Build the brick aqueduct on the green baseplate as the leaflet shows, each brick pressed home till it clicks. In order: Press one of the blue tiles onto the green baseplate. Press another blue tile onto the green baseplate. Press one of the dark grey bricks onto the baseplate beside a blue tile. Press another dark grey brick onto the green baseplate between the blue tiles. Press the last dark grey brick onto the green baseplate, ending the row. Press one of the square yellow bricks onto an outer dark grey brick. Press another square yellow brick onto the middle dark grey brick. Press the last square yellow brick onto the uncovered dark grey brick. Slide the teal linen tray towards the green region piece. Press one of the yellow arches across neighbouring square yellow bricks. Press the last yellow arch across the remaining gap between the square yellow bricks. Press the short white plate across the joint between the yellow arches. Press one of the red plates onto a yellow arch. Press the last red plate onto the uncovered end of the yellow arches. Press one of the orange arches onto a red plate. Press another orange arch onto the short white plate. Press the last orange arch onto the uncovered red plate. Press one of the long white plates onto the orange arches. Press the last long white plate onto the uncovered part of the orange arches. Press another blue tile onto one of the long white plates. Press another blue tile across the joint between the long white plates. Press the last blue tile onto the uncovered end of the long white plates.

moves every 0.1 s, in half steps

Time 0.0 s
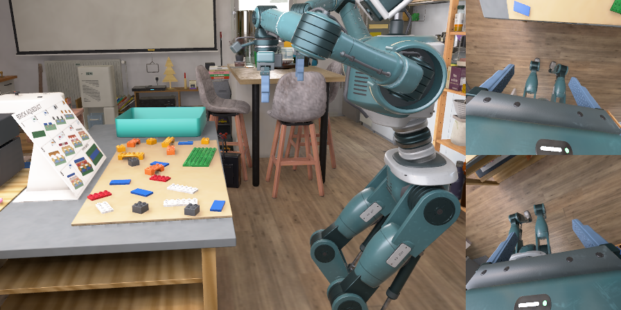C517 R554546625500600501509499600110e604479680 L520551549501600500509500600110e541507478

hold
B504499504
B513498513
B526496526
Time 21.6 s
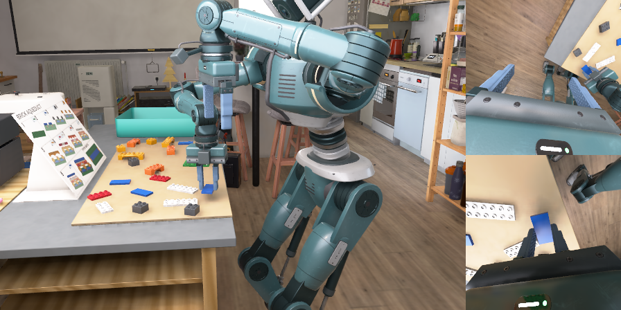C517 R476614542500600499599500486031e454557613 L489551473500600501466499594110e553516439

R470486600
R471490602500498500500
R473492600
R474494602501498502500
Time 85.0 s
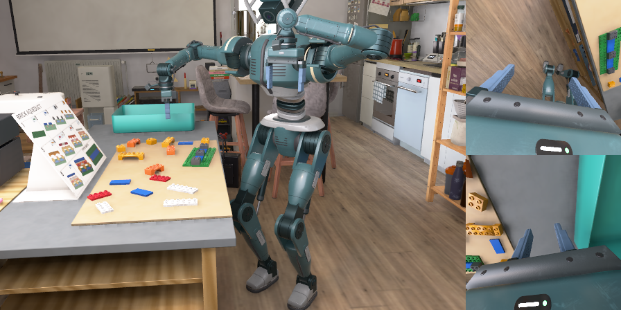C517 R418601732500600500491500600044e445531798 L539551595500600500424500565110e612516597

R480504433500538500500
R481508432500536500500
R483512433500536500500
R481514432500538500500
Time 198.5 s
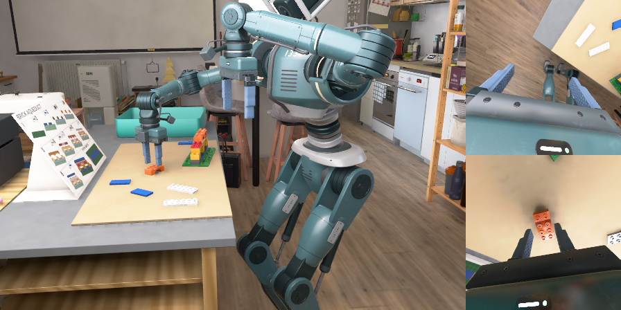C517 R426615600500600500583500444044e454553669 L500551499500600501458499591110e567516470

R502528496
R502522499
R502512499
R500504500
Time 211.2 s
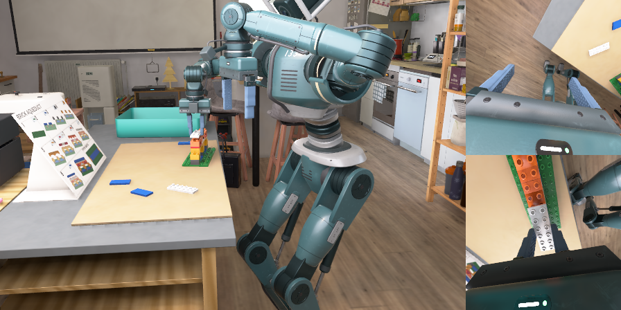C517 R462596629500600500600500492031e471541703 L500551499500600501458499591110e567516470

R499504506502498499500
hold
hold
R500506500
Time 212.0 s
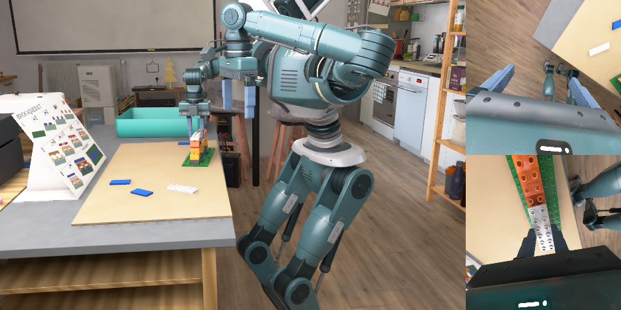C517 R462598629500600501600500492031e471542703 L500551499500600500458499591110e567516470

R502502499
R502504499
R500508500
hold
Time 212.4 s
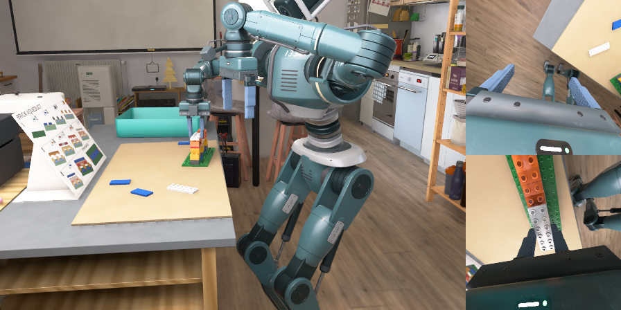C517 R462598629500600501600500492031e471542703 L500551499500600501458499591110e567516470

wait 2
R500504500
R500500500497500500510
R500500500497500500509
hold
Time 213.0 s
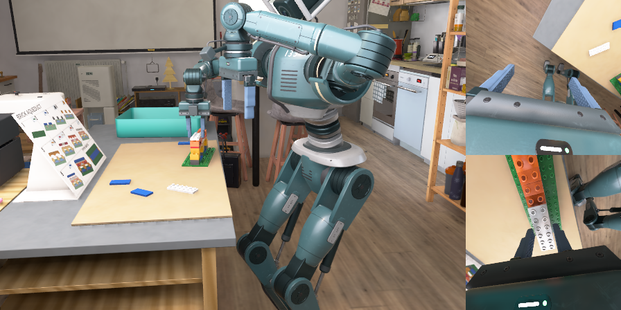C517 R462598629500600500600500492040e472542703 L500552499500600501458499591110e567516470

hold
R500498500
R500488500
R500480500
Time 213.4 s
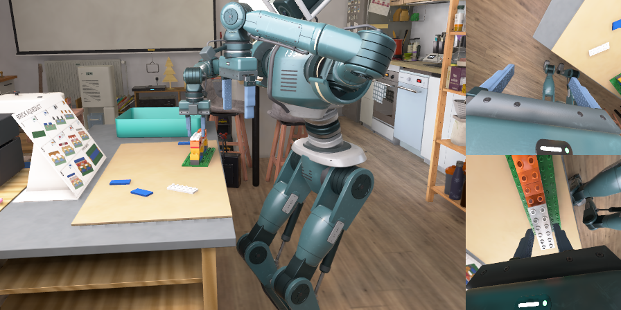C517 R462597629500600500600500492040e472541703 L500551499500600500458499591110e567516470

R500484500
hold
R500498500
R500500500500500500472
hold
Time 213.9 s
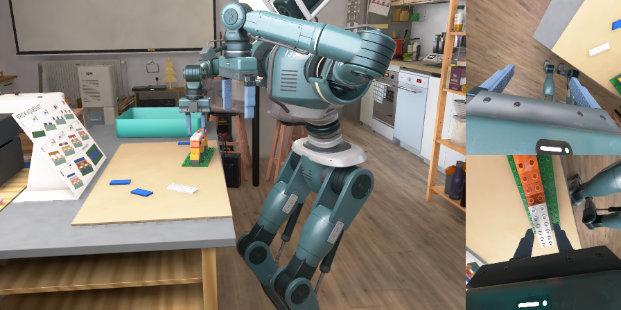C517 R462595629500600500600500492039e472541703 L500551499500600500458499591110e567516470

hold
hold
hold
hold
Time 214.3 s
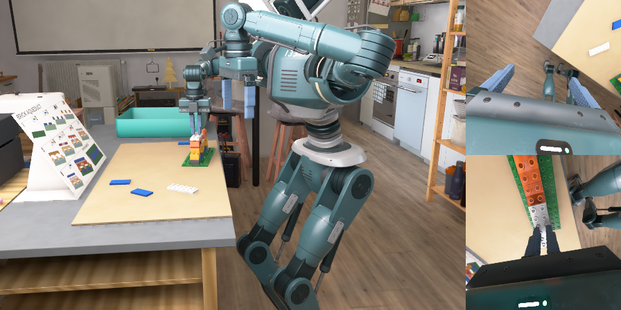C517 R462595629500600500600500492012e472541703 L500551499500600501458499591110e567516470

hold
R500508500
R500516500
R500522500500500497500
R500532500501500494500
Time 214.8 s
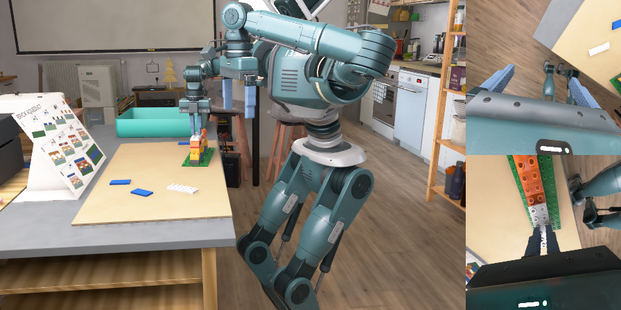C517 R462596629500600500600500492012e472541703 L500551499500600501458499591110e567516470

R500540500
R500542500
R500544500501500502500
R500544500500500507500
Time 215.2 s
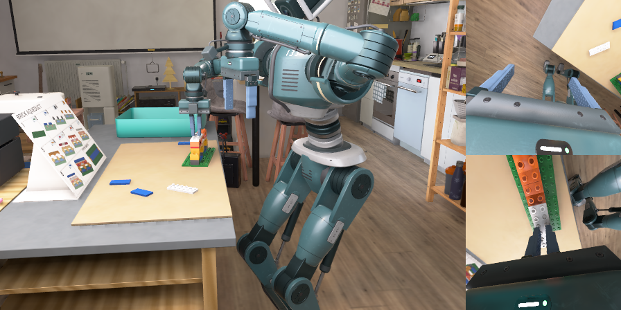C517 R462597629499600501600501492012e472541703 L501551499499600501458499591110e567516470

hold
hold
R500544500
hold
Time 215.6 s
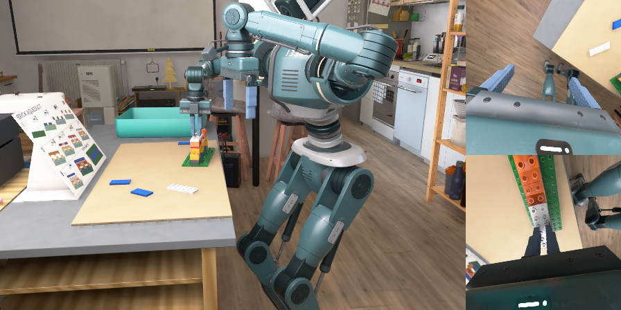C517 R462597629497600500600503492012e472541703 L501552499500600501458499591110e567516470

R500540500
R500524500500500497500
R501506494499498496500
R499490468499486496500e474496472
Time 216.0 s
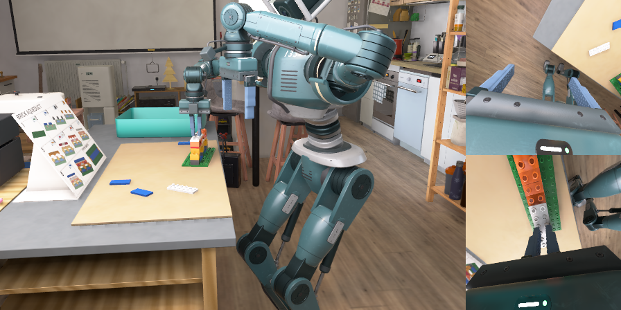C517 R462596628500600501600500494012e471542703 L500552499500600500458500591110e567516470

R496476438497472500532
R495476419498464501500
R493488410500462500500
R493500408500460500500
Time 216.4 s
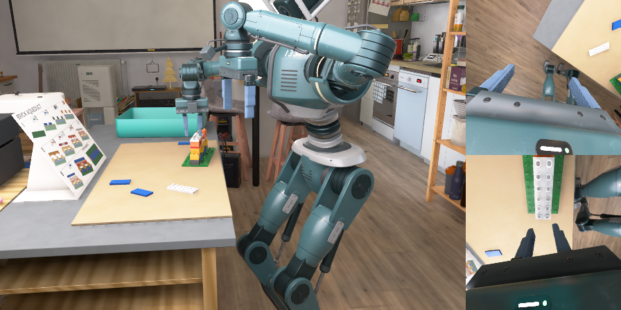C517 R460593611500600501598500520040e460543688 L500551499500600500458500591110e567516470

R493508408498460501500
R492512409498460501500
R492516409498462501500
R493522410500462500500
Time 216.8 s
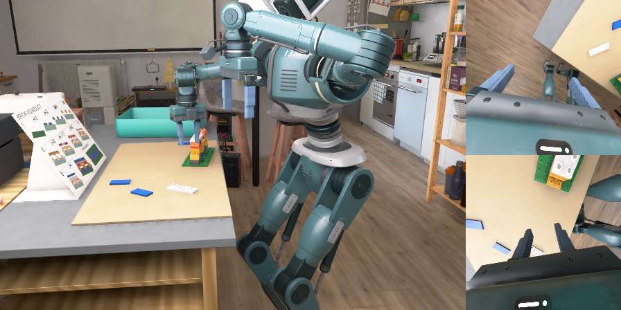C517 R458596592500600501588500547044e453546668 L500551499500600500458500591110e567516470

R494526412497460500500
R494528412497460500500
R494532415498460501500
R494536415498460501500
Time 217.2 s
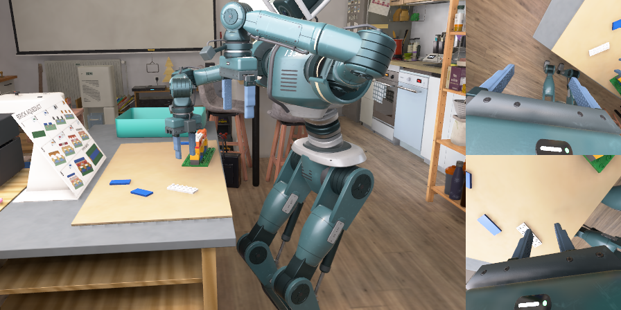C517 R457602574500600501571500571044e451549650 L500551499500600500458500591110e567516470

R493542418498462501500
R495544426498464501500
R496546438498468501500
R496540455499476498500
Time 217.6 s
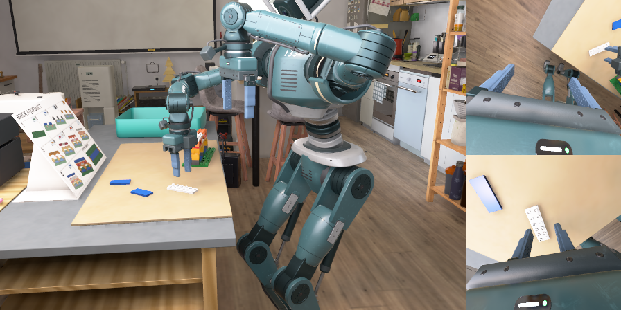C517 R455612558500600501550499587044e454553633 L500551499500600500458500591110e567516470

R497532472499484498500
R499518488498490501500
hold
R500500500
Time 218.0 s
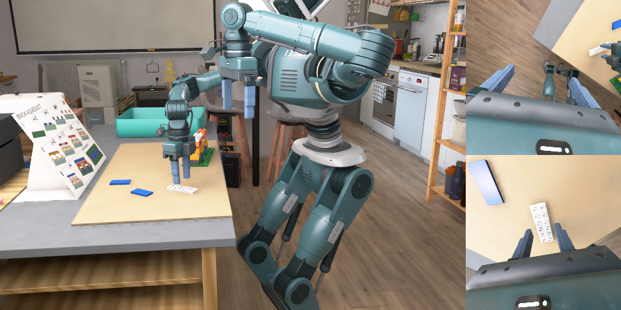C517 R455614557500600500546500589044e454554631 L500551499500600500458500591110e567516470

hold
R500504500
R502518499
R502532496
R502536496
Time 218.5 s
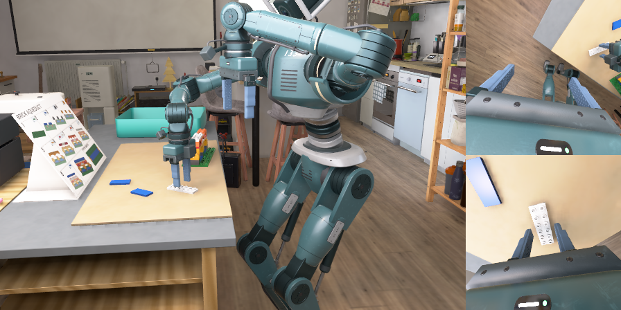C517 R455617556500600500546500589044e455555631 L500551499500600500458499591110e567516470

R500528500
R500516503
hold
hold
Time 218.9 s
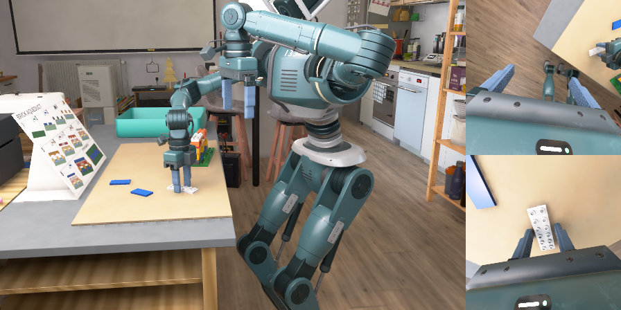C517 R455621556500600500546500589044e455557631 L500551499500600501458499591110e567516470

hold
R500500500500500500460
R500500500500500500460
R500500500500500500460
hold
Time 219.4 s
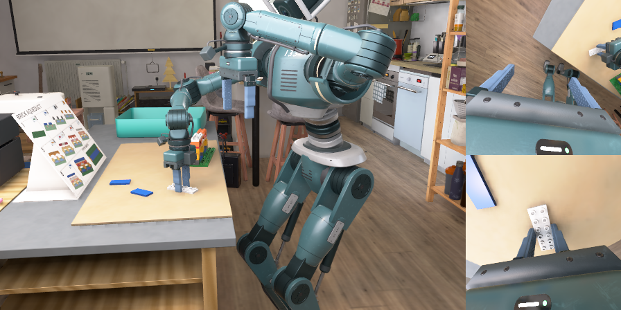C517 R455621556500600500546500589031e455557631 L500551499500600501458499591110e567516470

hold
hold
R501490502
R500474507500504500500
R501454524500512500500
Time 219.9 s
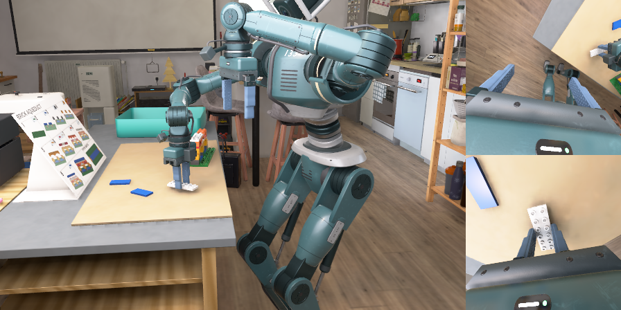C517 R455618557499600500548500588031e455556631 L500551499500600501458499591110e567516470

R503438548502524499500
R504430569502530499500
R505430584502534499500
R507438592502536499500
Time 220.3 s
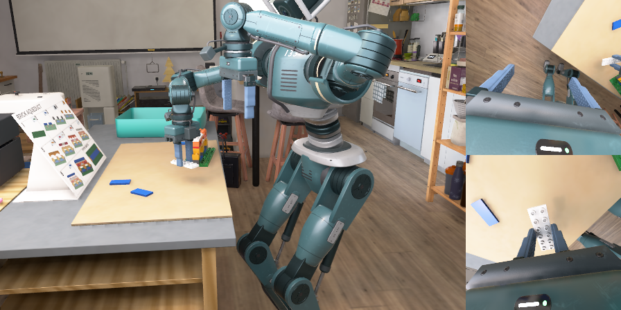C517 R457603572500600500566500575031e451550645 L500551499500600501458499591110e567516470

R506446598502536499500
R507454602502534499500
R509460606502536499500
R507468607503536500500
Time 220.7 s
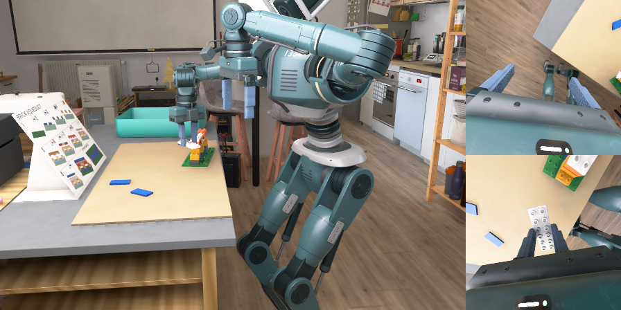C517 R459594593500600500583500556031e452546665 L500551499500600501458499591110e567516470

R506474608503536500500
R507480610502534499500
R509486613502534499500
R509492613502536499500
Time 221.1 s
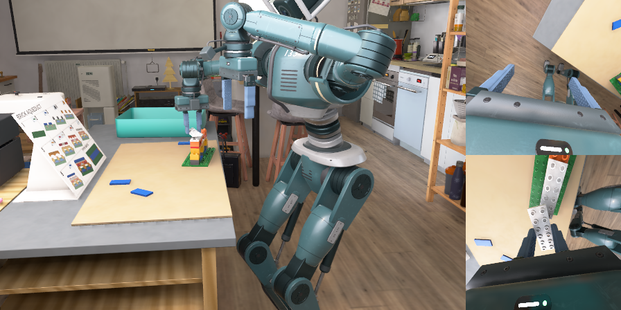C517 R461590616500600500594500533031e460542688 L500551499500600501458499591110e567516470

R508496611500536500500
R508500611502536499500
R508506611503534500500
R507512602503532500500
